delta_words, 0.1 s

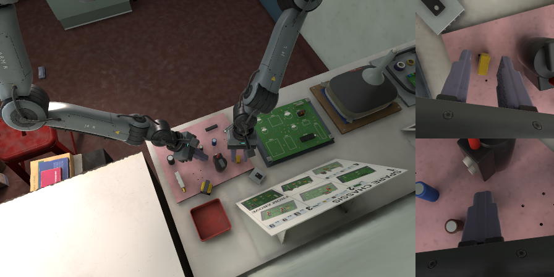R -18 941 383, 65 75 -10, -15 1 -99, 0. L 110 917 375, 0 97 -26, -100 0 -1, 33. Base. Camera 970, 0 90 44, 100 0 0

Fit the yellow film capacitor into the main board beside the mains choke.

R left 1 down 2 tipleft 1 open 1 L left 1 down 11 near 1 tipaway 0 B500500500
